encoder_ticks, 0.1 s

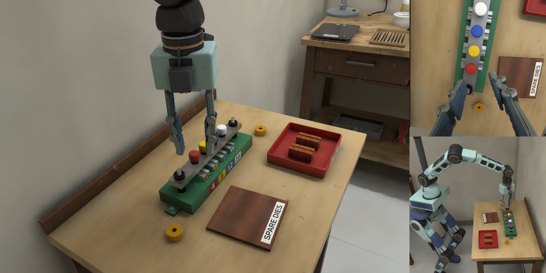R joints 12 48 34 80 -29 61 -107, 608 83 125, 0 -1 -100, -72 -69 0, 44. Torso joints 353. Base. Camera 200 350 465, 67 -48 -56, -62 -78 -7
2189,2592,2433,2954,1723,2744,829,44,353,0,0,2048

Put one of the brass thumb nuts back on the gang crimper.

2166,2587,2466,3019,1689,2706,751,44,353,0,0,2048
